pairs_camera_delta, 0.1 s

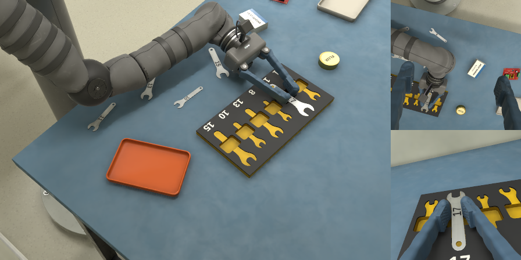R 211 -84 910, 68 70 -22, -72 58 -39, 17. L 17 -431 832, 3 58 81, 58 -67 46, 124. Camera 722, -2 -58 -81

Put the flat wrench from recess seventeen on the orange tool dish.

R: position x=-1 y=+4 z=+7 rotation rx=+0.6 ry=-0.5 rz=+0.4 grip=-4 | L: position x=+1 y=+0 z=+0
